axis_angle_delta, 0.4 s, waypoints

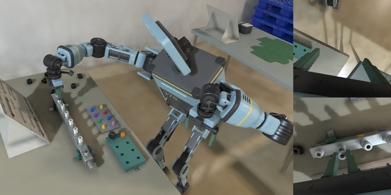R 577 -495 122, -1 0 -100, 27 96 0, 20. L 381 290 257, 0 1 -100, 0 100 1, 110. Base. Camera 1110 589 994, -62 -51 -60, -68 73 8

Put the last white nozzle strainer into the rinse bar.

right position: 0.0 0.0 -1.3; rotation: 0.54 0.82 0.17 0.2; gripper: 1.6
left position: 0.0 0.0 0.0
